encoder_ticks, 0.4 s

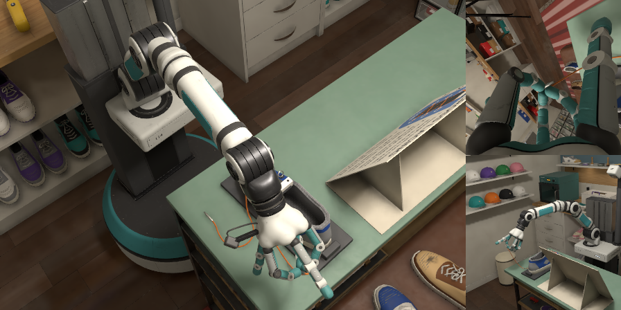R joints 10 32 59 1 49 -107, 839 -129 176, 64 -10 -77, -6 98 -17, 4, tips 0 -9 132, 102 -33 139, 7 8 133, -6 8 133, -101 -33 139. Torso joints 454. Base. Camera 1087 -420 1114, -48 33 -81, 66 75 -8
2159,2414,2718,2059,2603,832,4,0,-9,132,102,-33,139,7,8,133,-6,8,133,-101,-33,139,454,0,0,2048

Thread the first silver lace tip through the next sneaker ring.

2181,2477,2697,2059,2731,837,0,0,-7,131,102,-33,139,4,5,130,-4,6,131,-102,-33,139,454,0,0,2048
